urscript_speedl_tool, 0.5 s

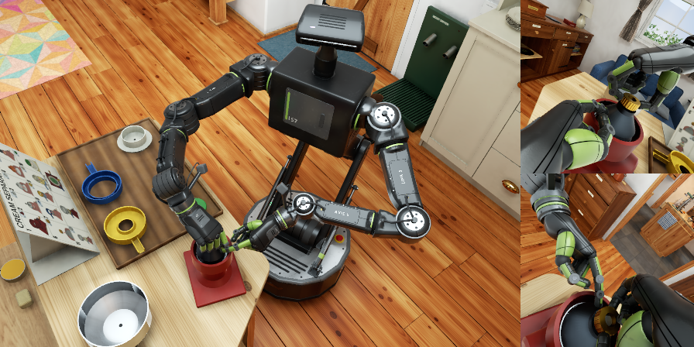R -100 1021 618, -1 100 0, 82 0 -57, 17, tips 16 23 106, 17 68 108, 7 43 73, -10 40 65, -21 40 59. L -44 1059 668, -88 42 21, 25 3 97, 0, tips 32 -78 95, 29 -110 121, 6 -40 64, -10 -37 59, -22 -38 54. Base. Camera 1965, 3 76 65, 100 -3 0

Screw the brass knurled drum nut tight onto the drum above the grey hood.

speedl(in_tool([-0.001, -0.003, 0.003, 0.01, 0.02, 1.62]), a=5) # right
rq_move(251) # right
set_thumb([0.000, 0.006, -0.001]) # right
set_index([0.000, -0.007, -0.002]) # right
set_middle([0.000, 0.000, -0.008]) # right
set_ring([0.000, 0.000, -0.008]) # right
set_little([-0.001, 0.000, -0.006]) # right
speedl(in_tool([0.000, 0.000, 0.000, 0.00, 0.00, 0.00]), a=5) # left
rq_move(255) # left
set_thumb([0.000, 0.000, 0.000]) # left
set_index([0.000, 0.000, 0.000]) # left
set_middle([0.000, 0.000, 0.000]) # left
set_ring([0.000, 0.000, 0.000]) # left
set_little([0.000, 0.000, 0.000]) # left
set_base([0.000, 0.000, 0.000])
